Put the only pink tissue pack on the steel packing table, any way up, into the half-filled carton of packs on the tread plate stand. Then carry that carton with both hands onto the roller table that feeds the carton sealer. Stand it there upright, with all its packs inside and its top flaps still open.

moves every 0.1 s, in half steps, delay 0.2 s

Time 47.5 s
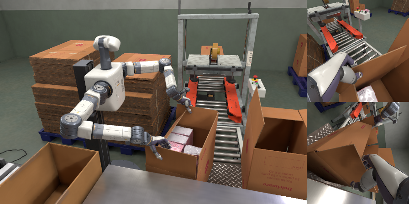C527 R506715515548586479541499591060t515514624i523598625m504579625r487580621l473582610e398652493 L560716634537587468453488412000t516462624i521449626m505449624r488451622l473452609e516652705

R489492508512500527500i500498500
R485492508511500526500i499498501
R480490507509500521500i498498501
R476490510508500515500
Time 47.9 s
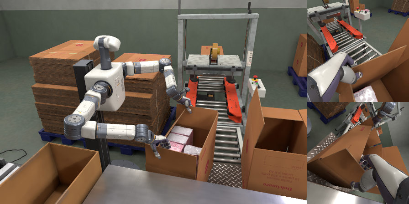C527 R504714516531594487541499591058t515514624i523595625m504579625r487580621l473582610e402653493 L560716634537587468453488412000t516462624i521449626m505449624r488451622l473452609e516652705

R476490510504500509500i499498500 Lm500506497l500501499
R479490509502500505500
R483492507
R488494505i500499500
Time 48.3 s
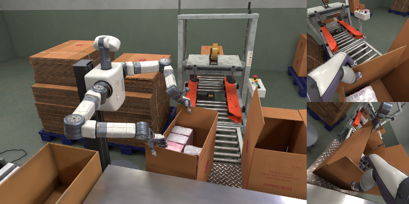C527 R499712519521597491541500591057t515514624i521593625m504579625r487580621l473582610e402652493 L560716634537587468453488412000t516462624i521449626m505449624r488451622l473452609e516652705

R494498503
R497500501
hold
hold
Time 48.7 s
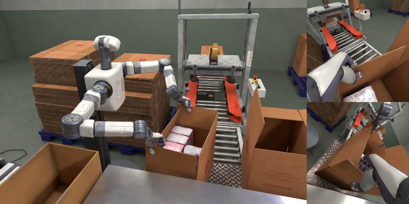C527 R497711520521597491541500591057t515514624i521593625m504579625r487580621l473582610e400652493 L560716634537587468453488412000t516462624i521449626m505449624r488451622l472452608e516652705

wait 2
R504498497t500504500i500494500m500495500r500495500l499497500
R510496494499500497500
R518496492497500494500t500504500i500495500m500495500r500495500
R525496491496500491500t500504500i500495500m500495500r500495500l500497500
R529500488494500485500i500495500m500495500r500495500l500497500
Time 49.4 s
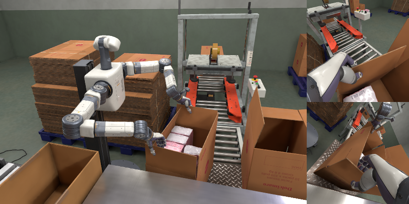C527 R498711519522597490541500591049t515517624i521587625m504575625r487575621l472579610e400652493 L560716634537587468453488412000t516462624i521449626m505449624r488451622l472452608e516652705

R527504488492500482500t500503500i500495500m500495500r500495500l500497500
R520512488488500475500t500504500i500495500m500495500r500495500l500496500 Lt505460476i497529484m500505497r502510494
R515516492488500473500i500495500m500495500r500495500
R509520496488500475500t500504500i500495500m500495500r500495500l500496500
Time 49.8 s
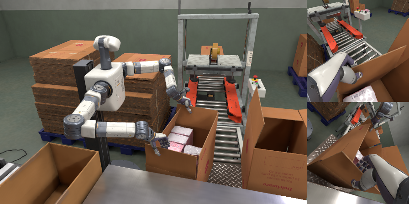C527 R504711516533593485541500591040t515521624i521582625m504569625r488570621l472576610e402652493 L560716634537587468453488412000t516462624i521449626m505449624r488451622l472452608e516652705

R506520497489500478500t500504500i500495500m500495500r500495500l500496500
R504516497492500485500t500504500i500495500m500495500r500495500l500496500 Lm500505498r501509495l501501500
R503510499497498489500t500504500i500495500m500495500r500495500l500495500
R500506500498500495500t500504500i500495500m500495500r500495500l500495500
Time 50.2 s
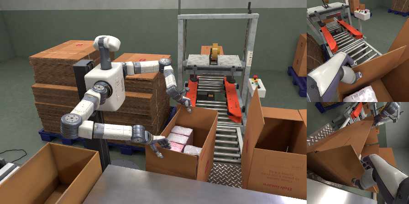C527 R507715515548585478541500591029t515525624i521576625m504563625r488563621l472571610e398652493 L560716634537587468453488412000t516462624i521449626m505449624r488451622l472452608e516652705

Rt500505500i500495500m500495500r500495500l500494500
Rt500505500i500495500m500495500r500495500l500494500
Rt500505500i500495500m500494500r500495500l500494500
Rt500505500i500495500m500494500r500495500l500494500
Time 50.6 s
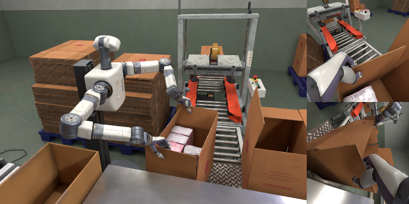C527 R507716515551583477541500591018t515530624i521569625m504557626r487557622l472565610e397652493 L560716634537587468454488412000t516462624i521449626m504449625r488451622l473452609e516652705

Rt500505500i500495500r500496500l500494500
Rt500505500i500495500l500494499
Rt499500500i500495500l500495499
Ri500495500
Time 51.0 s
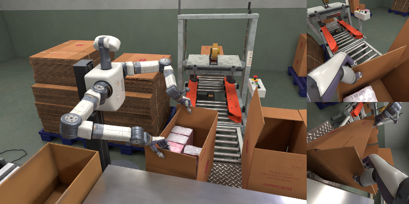C527 R507716515551583477541500591007t515535625i521563625m504552626r487552622l472557610e397652493 L560716634537587468454488412000t516462624i521449626m504449625r488451622l473452609e516652705

Rt500500499i500495500
Ri500495500
Ri500495500
Ri500494500
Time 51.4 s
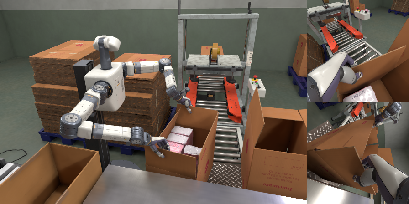C527 R507716515551583477541500591005t515535625i521557626m504552626r487551622l472553609e397652493 L560716634537587468454488412000t516462624i521449626m504449625r488451622l473452609e516652705

Rt500508498i500496498m501496498r500496500l500496500
R500498500t502525491i500489495m501492496
R500496500t505539480i499483490m501488493 L499494497
R500490500t506542475i498481489m501486492r502492496 L498488495
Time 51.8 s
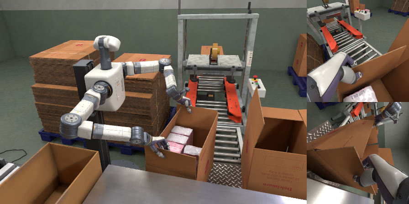C527 R507716515551583477541500591001t515536624i521552625m504551626r487550622l472551609e397652493 L560716634537587468454488412000t516462624i521449626m504449625r488451622l473452609e516652705

R500480500t506542475i498480489m502485492r502491495l501498500 L497478494
R500468500 L496466491
R499452502 L492452489498500499500t505460477m500504498r502510494l501502499
R495444504l500498499 L486436488
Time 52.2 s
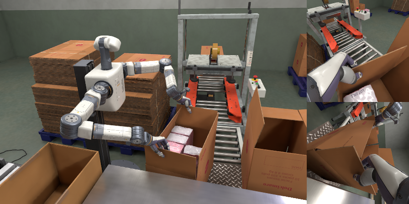C527 R507715515550583477541500591000t516538624i521551624m503550626r487550622l473549609e397652493 L560715633536588469454488412000t515462624i521449626m504449625r488451622l472451609e516652704

R495442504 L486434488
R492438502 L488440489
R494446503 L490452493499500502500
R494456503 L492460498
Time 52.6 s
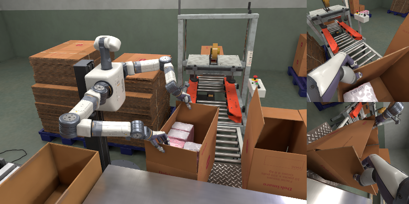C527 R508705515551583477541500591000t516538624i521551624m503550626r487549622l472548609e396651494 L558705630537587469453488412000t515462624i521450626m504449625r488450622l472451609e517647703

R494468503t505542475i498482491 L494468503
R495474504 L494476503
L494484503
hold
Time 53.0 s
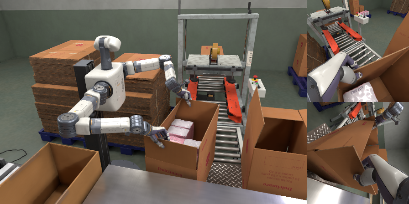C527 R507699514550583477541501591000t516537624i521550624m503550626r487549622l472549609e395650494 L558699629536588469453488413000t514463624i521450626m504449625r488450622l472451609e517644702

hold
hold
Lt507459476i497527485l502503499
hold
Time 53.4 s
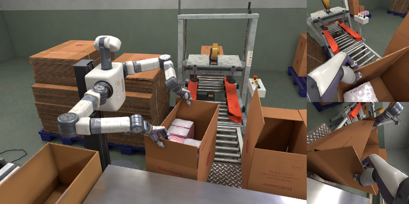C527 R508698515551583477541500591000t516537624i522550624m503550626r487549622l472549609e395650494 L558699629536588469453488413000t514463624i521450626m504449625r488450622l472451609e516643702

hold
R498488508 L497488510
R501488514 L500488516
R509488525501500498500 L504488527
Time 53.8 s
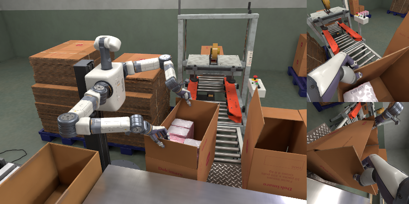C527 R508699515550583477541500591000t516537624i522550624m503550626r487549622l472549609e395650494 L558699629536588468453488413000t515463624i521450626m504449625r488450622l472452609e516643702

R514488533 L508488536498496499500
R521488541501500498500 L512488545
R528488549501498498500 L516488554499496502500
R536488559 L522488564499496502500
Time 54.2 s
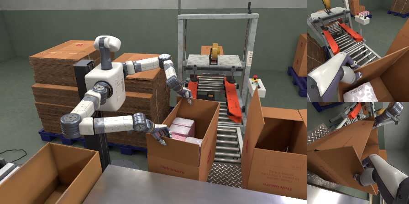C527 R511698520551583478540500592000t516537624i522550624m503550626r487549622l472549609e398651493 L560699634537587469454488412000t515463624i521450626m504449625r488450622l472452609e516643706

R542488566499498497500t504542474r502491495 L526488573497494501500
R545488572499498497500e572508498 L527490581498494499500
R548488579501498498500e579504502 L529488584500494500500
R552488581501496498500e583508507 L532488588500494500500
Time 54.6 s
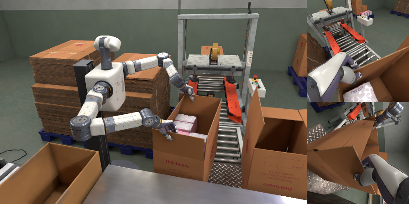C527 R520699532551583479537501593000t516537624i522550624m503550626r487549622l472549609e410654492 L567699648537588469456488411000t515463624i521450626m504449625r488450622l472452609e513644716

R550488580e583510511 L532488588498494499500
R550488580502498496500e586504517 L532488588497494501500
R550486580502496496500e584502521 L530488587499494502500
R550486580e588504527 L530486587500494500500t507459476m500504499l503503499e476500539
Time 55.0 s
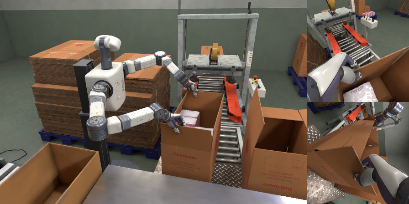C527 R533699549551584481534501594000t516537624i522550624m503550626r487549622l472549609e428656494 L575699667539588471459488409000t515463624i521450626m504449625r488450622l472452609e507644728

R550486580501498498500e587504533 L531486585498494499500e474496538
R550486580501496498500e584502539 L531486585498494499500e478500531
R548488579t504542475i497483491m502485491r502490495l501498499e580504541 L527488583500494500500e479502530
R551488578500498496500e577502547 L529488584498494499500e478498527
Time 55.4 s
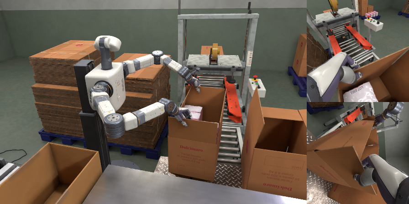C527 R545699566552584483530501595000t516537624i522550624m503550626r487549622l472549609e447657500 L583699685539588472463488408000t515463624i521450626m504449625r488450622l473452609e502645738

R549488577502496496500e576500553 L529486584498494499500
R548484579502496496500e569498553 L529486584498494499500
R548484579501498498500r503489494e568498560 L528486582498494499500
R548486579501498498500e567500566 L529486584500494500500
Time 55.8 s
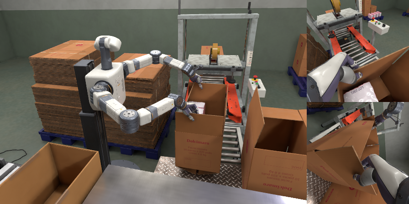C527 R558699583553583485527500596000t516537624i522550624m504550626r486549622l473549609e464658511 L591699704540588474466488407000t515463624i521450626m504449625r488450622l473452609e497645743

R549486577502498496500e559500567 L530486583500494500500
R551486578502496496500e557496572 L531486581498494499500
R551486578e556500581 L529484580498494499500
R544490574501498498500e548502579 L527486576498494499500
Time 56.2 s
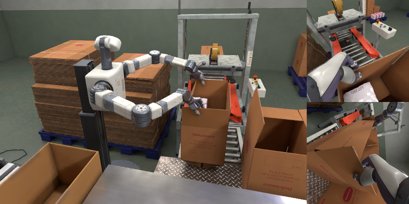C527 R570699600554583487524500597000t516537624i522550624m504550626r486549622l473549609e479658525 L599699722541588476469488406000t515463624i521450626m504449625r488450622l473452609e495646745

R541494568502498496500e539504574 L523490570
R535496558502498496500t503542475r504488494e532502567 L520498559500496500500
R530500550e526506564 L518502551500496500500
R524508540501500498500e520506556 L513506539498496499500
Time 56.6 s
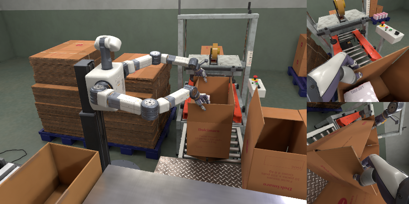C527 R581700616554583488520501598000t516537624i522550624m504550626r486549622l473548609e489659542 L606700739542588476472488405000t515463624i521450626m504449625r488450622l473452609e496647745

R516514534r499492495l500499500e514508546 L508510532498496499500
R508516523502500496500e510514533 L503516520
R503518515e505516523 L500518512
R499520506r502490494e500514512 L496518503
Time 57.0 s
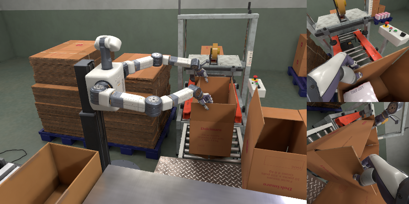C527 R588705625554584489519501598000t516537624i522550624m504550626r489549622l473548609e494661555 L610705748542588477474488404000t515463624i521450626m504449625r488450622l473452609e499650741

R495518502e500512504 L495518497
R491514500e501512503 L492514498t508459477m501504498r501510494l502503498
R491508500r501491495l501498499e500508500 L492506498
R491502500e502504501 L490500497
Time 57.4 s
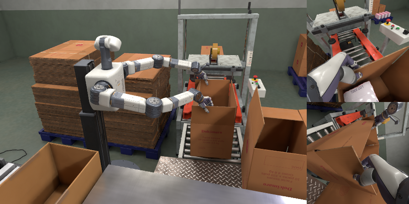C527 R589712626554583489519500598000t516537624i522550624m504550626r489549621l473549609e494665559 L611713749542588477474488404000t515463624i521450626m504449625r488450622l473452609e501654739

R492498498e504502502 L490498497
R494494499e504500502 L492494498
R494494499e501500498
Ri498484492 L494492499499498502500
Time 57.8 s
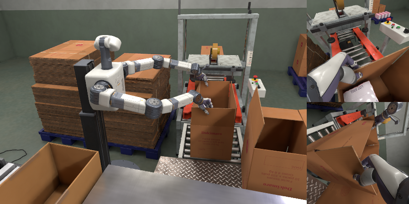C527 R589715626555583489519500598000t516537624i522550624m504550626r488549621l473548609e494667559 L611715749543587477474488404000t515463624i521450625m504449625r487450622l472452609e501655739

L494492499
hold
Ri500485493
R497500501t502533484i501489495m501488493r501493496l501498499 L496500500t506468485i497520490m500503499r502507496l501502499
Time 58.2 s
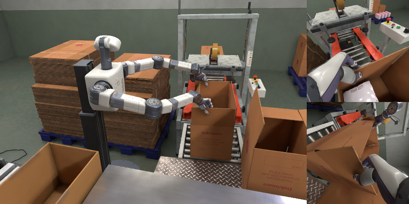C527 R588715626555583489519500598000t515537624i519550624m504550626r488549621l473548609e494667559 L611715749543587477474488404000t515463624i521450625m504449625r487450622l473452609e501655739

Rt500512496i500496498m500496498r500497499l500499500 Lt502488496i499507497m500501499r501503499l500501500
Rt500499500i498501500m500501500r500501500l500501500 Lt500501500i500499500m500499500r500499500l500499500
Rt500497500i499503500m502503500r500503500l500502500 Lt500503500i500497500m500496500r499497500l500498500
R496496498t500496499i499505500m501505500r500505500l500504500 Lt500504499i500494500m500495500r500496499l500496500
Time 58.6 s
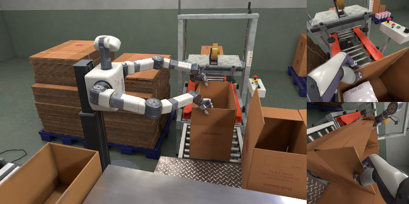C527 R588715627555583490519500598000t515536624i520551624m503550626r487550622l472549609e494668560 L611716749543588477474488404000t515464625i522450626m504449625r487450622l472452609e501656738

Rt500486499i499518500m501515498r500520500l500522500 Lt500515499i500480499m500485500r500481499l500475500
Rt500475499i500524501m500526500r500525501l501527501 L498498499t500525499i499468499m500474500r499470500l499469501
Rt500478500i501527501m500528500r500528500l500527501 Lt500522500i499476500r500475501l500471500
Rl501519499 L500502500t500513500i500484500m500482500r501486500
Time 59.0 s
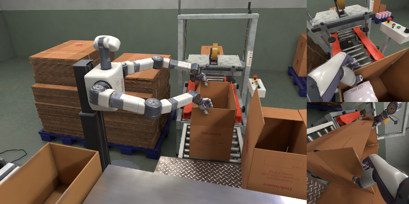C527 R588714626555583490519499598019t515527624i519562625m504560625r487562622l471561610e494667560 L610715749543587477475487404020t515473624i522437625m504439625r487438621l472438610e501655738

Ri502509500l500511499 Li500495500r501493500l501493499
Ll500496500
Ll500497500
hold
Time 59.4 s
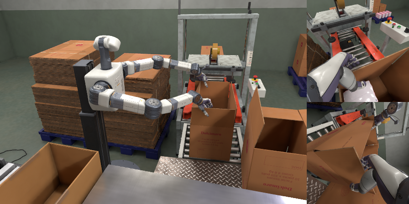C527 R588715626555583490519500598060t515509624i520584625m504584626r487584622l472586609e494668559 L610715749543588477475487404060t515491624i521416625m504417625r487417622l472416609e501655738

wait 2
L500498500
R500498500
L500498500
R500498500 L500498500
R500496500 L500496500
R500494500 L500494500
R500488500 L500488500
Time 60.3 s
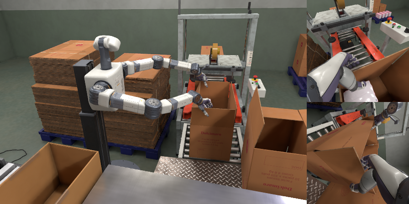C527 R588715626555583490519500598061t515509624i521584625m504584626r487585622l472587609e494668559 L610715749543588477475487404060t515491624i521416625m504416625r487415622l472413609e501655739

R500480500 L500480500
R500468500 L500468500
R500458500 L500456500
R497446501 L497446501
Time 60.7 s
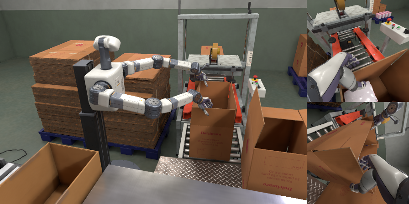C527 R588712626555583490519500598061t515509624i521584625m504584626r487585622l472587609e494666559 L610712749543588477475487404060t515491624i521416625m504416625r487415622l472413609e501654739

R492440502e505460491 L492440502
R482440504 L481440506
R471442507 L471442507
R459446512 L459448512
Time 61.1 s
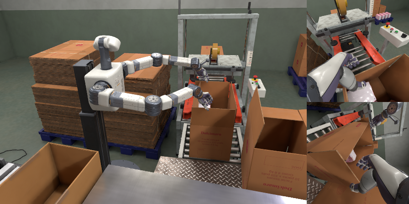C527 R587701627555583490519499598061t515509624i521584625m504584626r487585622l472587609e494660558 L610702749543588477475487404060t515491624i521416625m504416625r487415622l472413609e499650741

R451452514 L451454514
R449464513 L450462516
R454472514 L457472513
R466480511 L467482510
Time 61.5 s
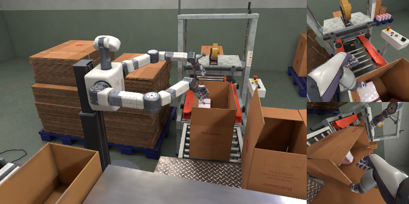C527 R579690629555583490519499598061t515509624i521584625m504584626r487585622l472587609e493653552 L601690752543588478475488404060t515491624i521416625m504416625r487415622l472413609e491645749

R481488506 L480488507
R492496502 L492494502
L497498501
hold
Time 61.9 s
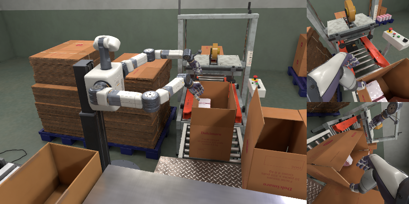C527 R571685631555583489519499598061t515509624i521584625m504584626r487585622l472587609e492651548 L594685754543588477475487404060t515491624i521416625m504416625r487415622l472413609e485644755

hold
hold
hold
hold
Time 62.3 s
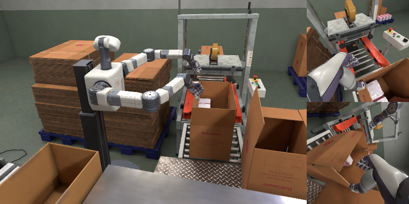C527 R571685631555583490519500598061t515509624i521584625m504584626r487585622l472587609e492650548 L594685754543588477475487404060t515491624i521416625m504416625r487415622l472413609e484644755

hold
hold
hold
hold
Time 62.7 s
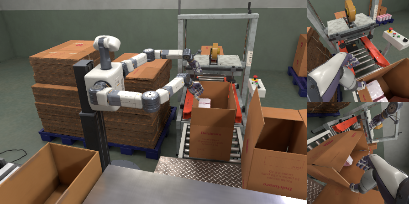C527 R571685631555583490519500598061t515509624i521584625m504584626r487585622l472587609e492650548 L594685754543588477475487404060t515491624i521416625m504416625r487415622l472413609e484644755

done
